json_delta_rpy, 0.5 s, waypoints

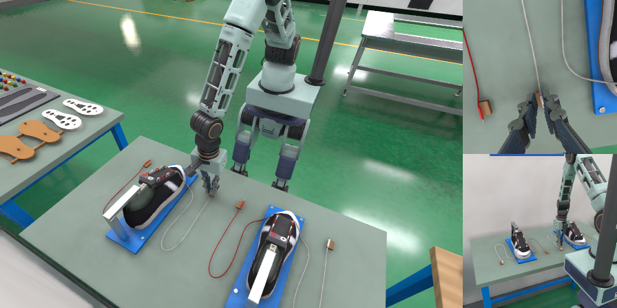R 489 -57 48, 0 0 -100, 8 -100 0, 12. Base. Camera 892 206 698, -64 -30 -71, -44 90 2

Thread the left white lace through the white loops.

{"arm": {"position": {"x": 0.9, "y": -0.3, "z": -24.1}, "rotation": {"roll": 0.0, "pitch": 0.0, "yaw": 1.1}}}
